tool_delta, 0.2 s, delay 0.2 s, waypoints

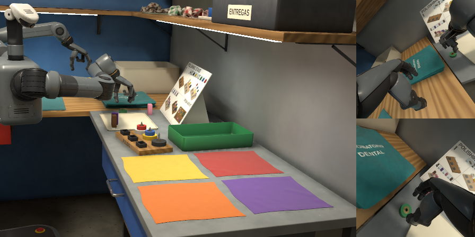R -257 480 2277, -1 100 0, 90 1 44, 50, tips 17 13 124, 27 80 124, 6 80 125, -13 40 67. L -502 342 2390, 1 100 1, -87 1 -49, 65, tips 17 -6 124, 27 -87 124, 6 -88 124, -13 -40 67. Base. Camera 549, 1 24 97, 100 -5 0

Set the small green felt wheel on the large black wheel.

R499501509500500500501t500499500i500499501m500500500r500500500 L500500500500500500501t500500500i500500500m500500500r500500500
